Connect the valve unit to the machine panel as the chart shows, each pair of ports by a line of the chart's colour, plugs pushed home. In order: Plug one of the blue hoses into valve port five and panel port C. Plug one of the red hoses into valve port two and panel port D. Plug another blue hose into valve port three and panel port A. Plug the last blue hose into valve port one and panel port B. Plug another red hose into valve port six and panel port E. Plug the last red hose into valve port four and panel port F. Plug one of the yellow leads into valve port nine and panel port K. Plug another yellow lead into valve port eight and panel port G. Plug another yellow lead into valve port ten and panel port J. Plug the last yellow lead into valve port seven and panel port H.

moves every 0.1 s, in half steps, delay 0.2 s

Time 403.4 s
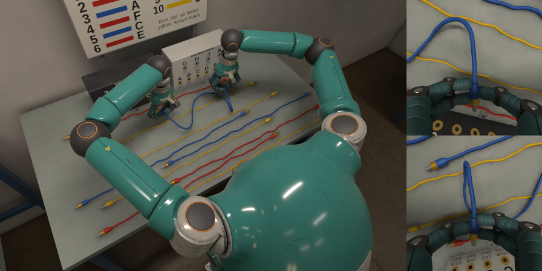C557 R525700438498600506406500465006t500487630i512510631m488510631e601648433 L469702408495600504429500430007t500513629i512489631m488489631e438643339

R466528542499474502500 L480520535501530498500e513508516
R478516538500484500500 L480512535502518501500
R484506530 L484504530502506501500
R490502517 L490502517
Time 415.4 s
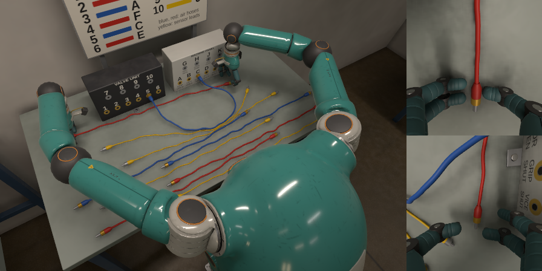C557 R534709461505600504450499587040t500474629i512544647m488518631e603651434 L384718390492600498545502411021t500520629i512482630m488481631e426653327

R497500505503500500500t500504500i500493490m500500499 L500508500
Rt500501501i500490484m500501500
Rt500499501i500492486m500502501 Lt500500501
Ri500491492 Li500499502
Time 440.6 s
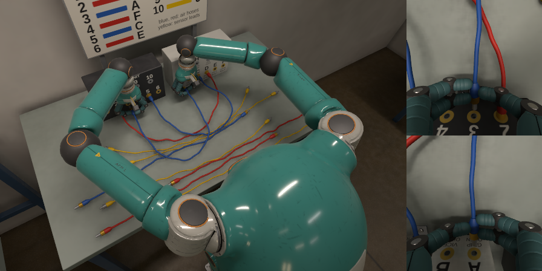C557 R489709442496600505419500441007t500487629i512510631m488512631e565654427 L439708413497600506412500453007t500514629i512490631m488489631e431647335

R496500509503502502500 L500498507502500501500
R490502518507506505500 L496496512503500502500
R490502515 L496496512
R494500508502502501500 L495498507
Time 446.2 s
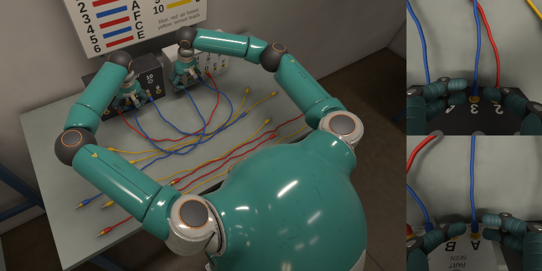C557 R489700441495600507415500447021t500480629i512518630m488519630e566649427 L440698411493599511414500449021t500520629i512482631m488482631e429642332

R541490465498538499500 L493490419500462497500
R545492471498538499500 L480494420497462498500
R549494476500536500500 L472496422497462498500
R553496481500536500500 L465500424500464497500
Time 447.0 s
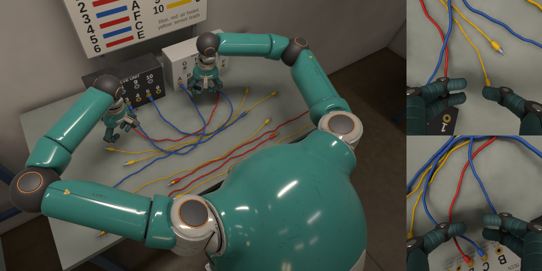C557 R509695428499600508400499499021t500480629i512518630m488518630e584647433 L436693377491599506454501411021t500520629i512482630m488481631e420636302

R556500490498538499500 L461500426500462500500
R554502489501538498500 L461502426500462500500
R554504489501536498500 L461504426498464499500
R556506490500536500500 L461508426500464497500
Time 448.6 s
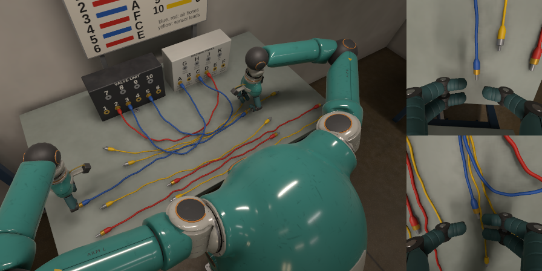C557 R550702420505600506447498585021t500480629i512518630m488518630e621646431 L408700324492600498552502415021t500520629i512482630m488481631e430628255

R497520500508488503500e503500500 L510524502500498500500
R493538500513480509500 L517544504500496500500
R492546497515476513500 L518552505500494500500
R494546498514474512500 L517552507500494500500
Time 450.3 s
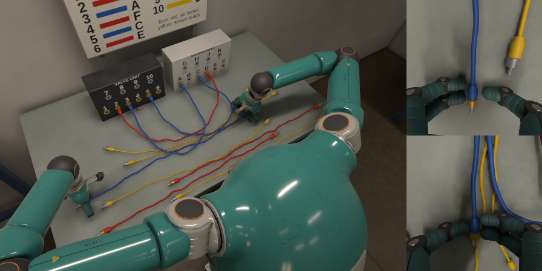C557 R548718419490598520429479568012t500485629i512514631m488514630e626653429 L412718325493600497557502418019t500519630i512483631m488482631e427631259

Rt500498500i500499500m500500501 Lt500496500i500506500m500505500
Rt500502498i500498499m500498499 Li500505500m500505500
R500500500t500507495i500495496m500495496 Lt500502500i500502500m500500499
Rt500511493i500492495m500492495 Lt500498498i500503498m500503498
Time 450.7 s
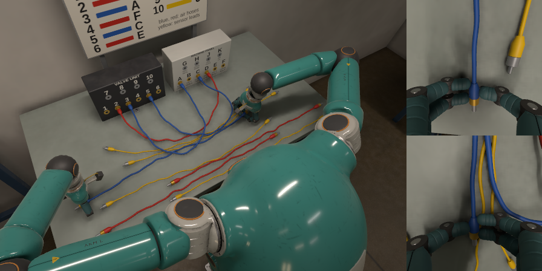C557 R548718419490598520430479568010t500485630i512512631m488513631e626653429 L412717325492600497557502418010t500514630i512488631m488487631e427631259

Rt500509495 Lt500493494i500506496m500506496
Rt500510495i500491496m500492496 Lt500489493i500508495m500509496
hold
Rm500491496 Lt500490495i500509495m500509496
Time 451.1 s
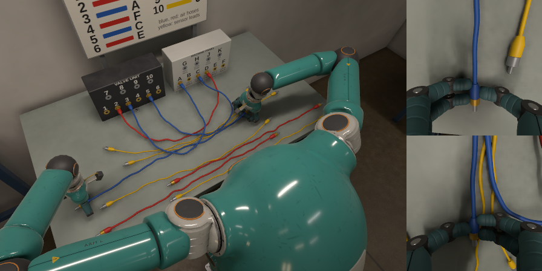C557 R548718419490597520430479568008t500487628i512511630m488512630e626653429 L412717325492600497557502418008t500514628i512489630m488488630e427631259

hold
hold
Lt500489494i500509495
R500498500
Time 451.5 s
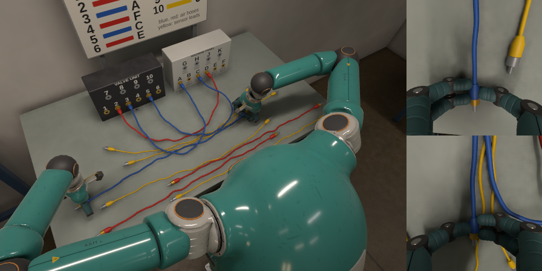C557 R548718419490597520430479568007t500487629i512511631m488512630e626653429 L412717325492600497557502418007t500513628i512490630m488489630e427631259

R500488500
R498476499500498500500 L500496500
R498464499498488499500 L502484501500502500500
R497454500497478498500 L500468503500506500500
R493448503498474496500 L502450504500518500500
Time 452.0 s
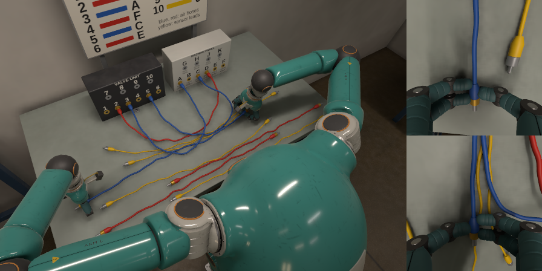C557 R548714419490598520428479567007t500487629i512511631m488512630e626652429 L412717326492600497557502418006t500513629i512489630m488489630e427631259

R489446505496472495500 L503438510500530500500
R481448506495470497500 L505436521498536499500
R476452510497470498500 L503442534498536499500
R470456515498472496500 L505448545500536500500
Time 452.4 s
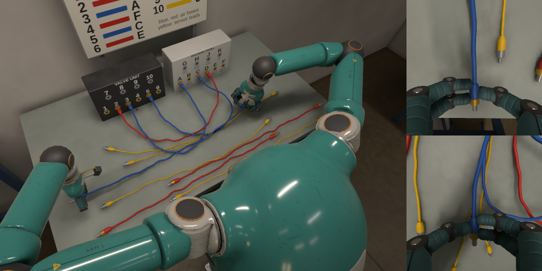C557 R546703420489598515416483551007t500487629i512511631m488512630e626646429 L413705327492600498543502410006t500513629i512489630m488489630e429629257

R464460516498472496500e464486509 L506456553500538500500
R459464517498470496500e459488510 L506462561498538499500
R456470521498470496500e456494511 L507468563498536499500e479504554
R455478522498470496500e454498509 L510474566501536498500
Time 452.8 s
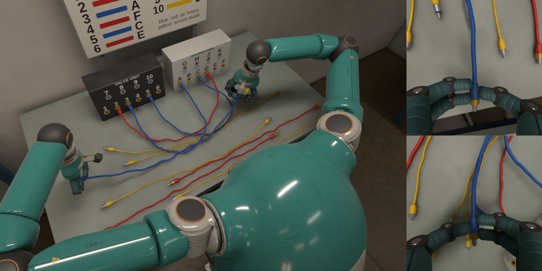C557 R539693423489599511406486531007t500487629i512511631m488512630e620643431 L414694338492600500515502401006t500513629i512489630m488489630e426630262

R452486523500472497500 L512478567500536500500
R449494520501472496500 L512488567500536500500
R447502519501472496500 L512492570500536500500
R450512519500472497500 L516500568500536500500
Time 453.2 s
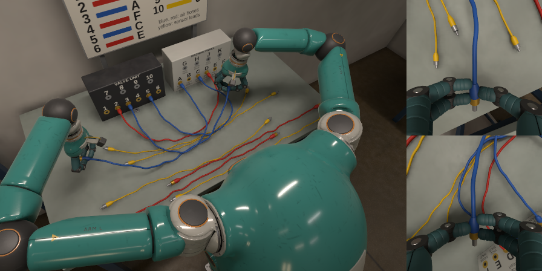C557 R529689428490599508401489510007t500487629i512511631m488512630e610643433 L416689352493600502487501401006t500513629i512489630m488489630e422631275

R453520518500470497500 L521506568500538500500
R454528517501470496500 L522516567500538500500
R455532515501472496500 L522524562502536501500
R458534515501472498500i500491494 L523530558502536501500
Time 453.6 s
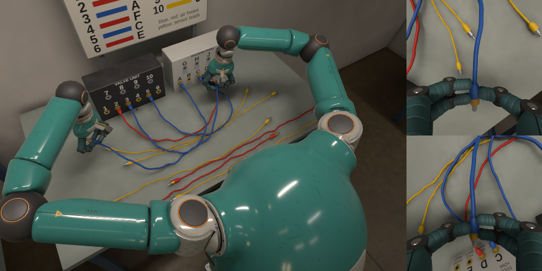C557 R518692432492600505401493487007t500487629i512511631m488512630e598645434 L420689368494600503460500409006t500513629i512489630m488489630e420634290

R461536517502470497500 L524534556500536500500e503516556
R463536521502470497500e459512496 L521538557500536500500e505514552
R463534525502472497500 L516538558500536500500
R467530530502472497500 L505538555500536500500
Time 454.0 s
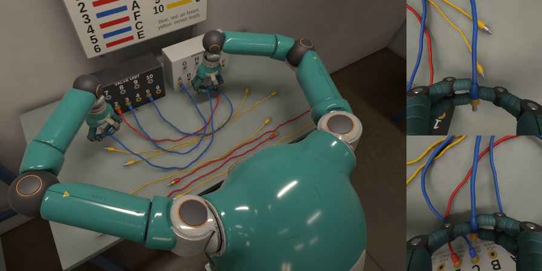C557 R509700435494600505406496465007t500487629i512511631m488511630e588650433 L425696381495600505436500423006t500513629i512489630m488489630e420637302

R473532532502472497500 L495542553500536500500
R476524534501478498500 L483534552501534498500
R479516534500484500500 L477526547502528501500
R482508529 L477516540502516501500
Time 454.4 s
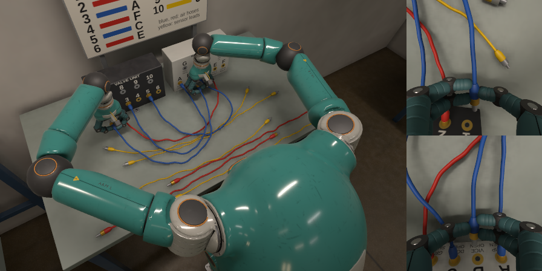C557 R501707442496600505416499446007t500487629i512511631m488511630e580652432 L426705393497600505417500444006t500513629i512489630m488489630e422643314

R487502522 L481506531
R492500511 L489500516
R498500503
hold
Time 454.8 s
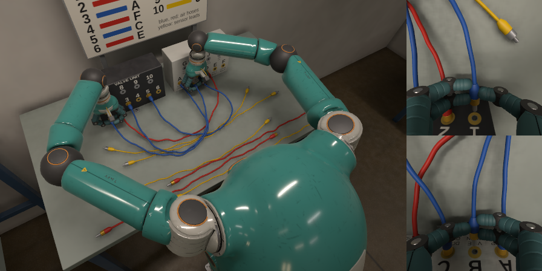C557 R498709448496600505419499442007t500487629i512511631m488511630e574654430 L421708401497600506412500452006t500513629i512489630m488489630e424646323

hold
hold
R494500508501502498500 L497502508502502501500
R489502512501506498500 L492502514505502503500
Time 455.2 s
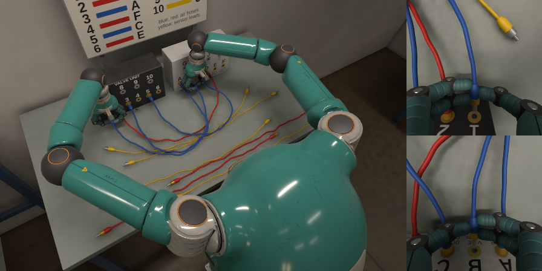C557 R498709448496600505419499442007t500487629i512511631m488511630e574654430 L421708401497600506412500452006t500513629i512489630m488489630e424646323

R490502510 L492502514
R494500508 L494500508
R494500508t500509496m500493496 L497500508
R495500507t500510495m500492495 L496500509
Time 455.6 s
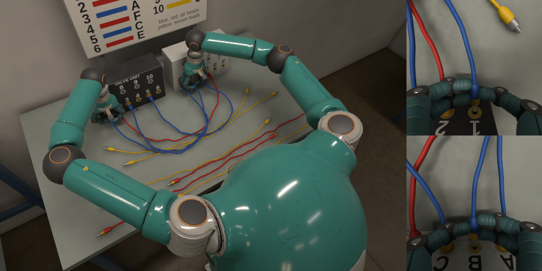C557 R496709450497600506417500444007t500487629i512511631m488511630e572654430 L419708403496600508412500453006t500513629i512489630m488489630e425647324

R495502507 L496500509
R494502508 L496502509
hold
hold
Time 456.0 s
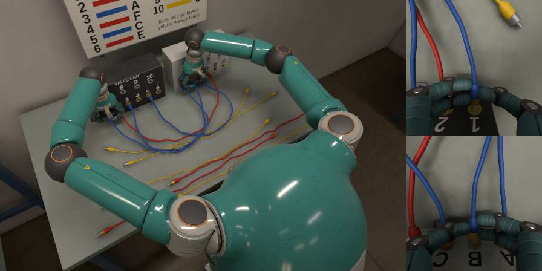C557 R495708452496600506417500444007t500487629i512511631m488511630e570653429 L419708405496600509412500453006t500513629i512490630m488489630e425647325

R498502503
hold
Rt500512493i500489493m500490494 Lt500487492i500512494m500511494
R497502505500502500500t500517488i500485489m500486491 L498502503t500482488i500516491m500515491
R495502507i500484489 L497502505502498501500m500516491
R495502511500502500500t500519487i500483489m500484490 L495504511t500481487
R491504516 L491504516i500516490m500516490
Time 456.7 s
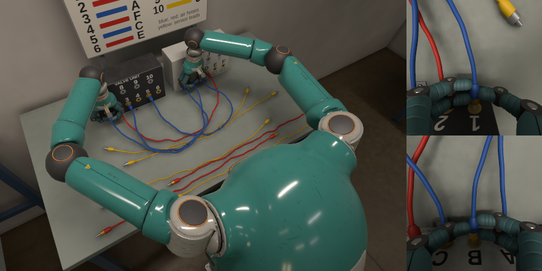C557 R495708452496600505417500444007t500487629i512511630m488511630e570654429 L418708405496600509412500453006t500513629i512490630m488489630e425647326

R488504521503498502500 L489504519500498503500
R489506519503496502500 L491506520502496504500
R492504519500496500500 L492504519500496500500
R490500518497500498500 L490500518495498497500
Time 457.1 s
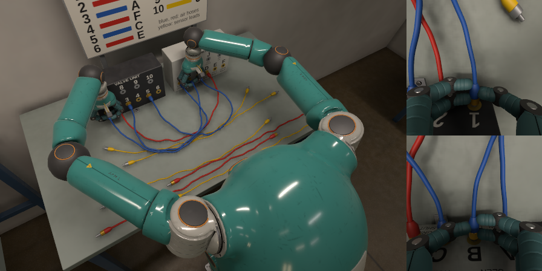C557 R494708453496600506417500444007t500487630i512511631m488511630e568654428 L417708407495599510412500452006t500513629i512490630m488489631e426648327

R489500516497506498500 L490500518496504499500
R489502516500510500500 L489502516499508502500
R490504515505508503500 L489504516503506502500e503492502
R490506515508502503500 L491506516507502505500
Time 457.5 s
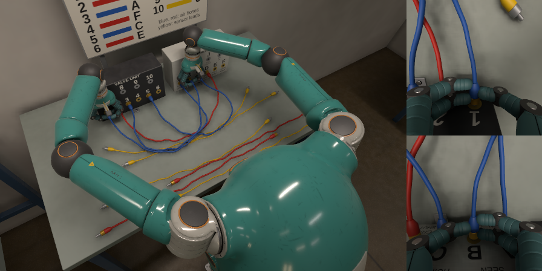C557 R494708454497600504417500445007t500487630i512511631m488511630e566654427 L417708407496600508412500453006t500513629i512490631m488489630e427648329

R494504513504498501500 L494504513503498502500
R494504513500496500500 L494504513498494499500
R494504513498498499500
hold
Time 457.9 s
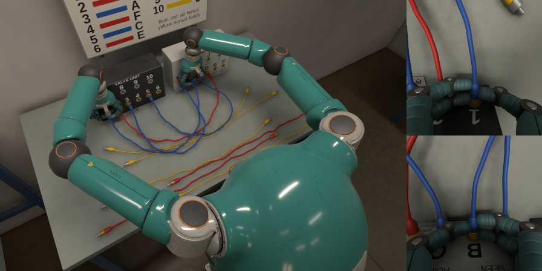C557 R493708454495600507416500445007t500487630i512511631m488511631e568654428 L417708408495599510411500454006t500513629i512490631m488489631e427647328

hold
R497504505t500510493i500491495m500492495 L498504506t500483488i500515491m500515491
R500504500t500501500i500499500m500499500 L500504500t500491493i500507495m500507495
Rt500498500i500501500m500502500 L501504498t500500499i500498499m500498499
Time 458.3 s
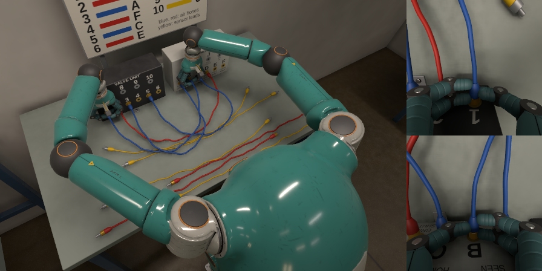C557 R493708454495600507416499445007t500487630i512511631m488511631e567654428 L417708408495599510412501453006t500513629i512490631m488489631e427647329

Rt500497500i500503500m500503500 Lt500504500i500494500m500495500
R502502501t500496500i500504500m500505500 L502502501t500504500i500494500m500494500
R503500500t500499500i500501500m500501500 L503498500t500505501i500494501m500494501
R505484493t500493501i500506500m500508501 L506482495t500504500m500491501
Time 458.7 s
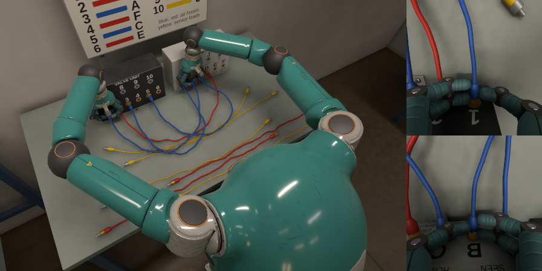C557 R493708454495600507416500445009t500486629i512512631m488511630e568654428 L417708407495599510412501453010t500515629i512487630m488488630e426647328

R511466484i500505500m500508501 L510466485m500491501
R523452464500502500500t500495500m500506500e534470511 L517456468499498502500t500501500i500499500m500496501
R536452445500508500500t500499500m500501500 L527456455500492500500m500501500
R556460437500520500500 L531466449500482500500
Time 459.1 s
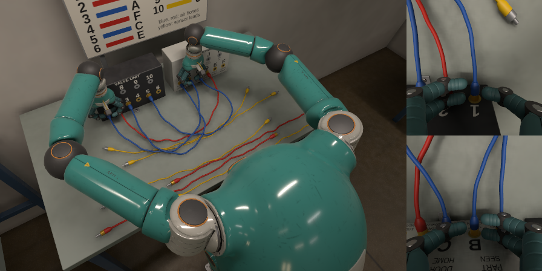C557 R495703452495600507416500445021t500480630i512517631m488518631e570652429 L418703405495599509412500453021t500519629i512482631m488480630e426645326

R573474438498530499500t500501500 L532480451498472499500
R590486456498534499500 L534488455498466499500
R600492475498534499500 L537490458498464499500
R608496493498534499500e600488504 L542490458500466497500e496482471
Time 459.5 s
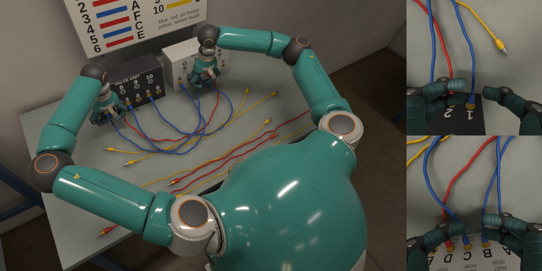C557 R509696439496600508408499460022t500480630i512519631m488518631e584647433 L425696394493599508421500439021t500519629i512482631m488481631e422640316

R609496501498534499500e606484496 L543492459500466497500
R610498504498534499500 L543494459498464499500
R606498506498534499500 L545496463498466499500
R607502507498534499500 L547498465500466497500
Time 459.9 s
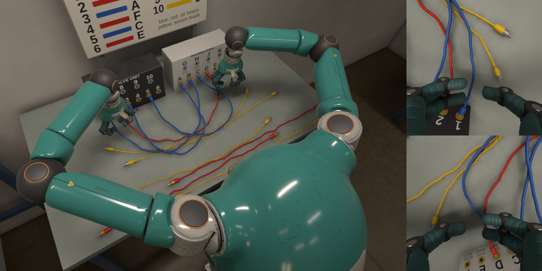C557 R532695437498600508401499485021t500480630i512519631m488518631e606645433 L434695385492599507440501420020t500519629i512482631m488481630e421637309

R606500506498532499500 L549498466501464498500
R607498504498534499500 L549498466500464500500
R607498504500534500500 L547498467498466499500
R606500506501532498500 L547500467498466499500
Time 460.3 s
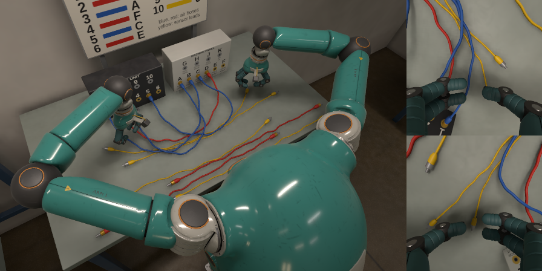C557 R556695439500600508401499510021t500480630i512519631m488518631e628642428 L445694377491599505463501407020t500519629i512482631m488481630e421635306

R603500506501532498500 L547500467498466499500
R603502506500534500500 L547502467500466497500
R606506506498534499500 L550504467501466498500e502492504
R607510507500532500500 L549506468500466500500e501492508
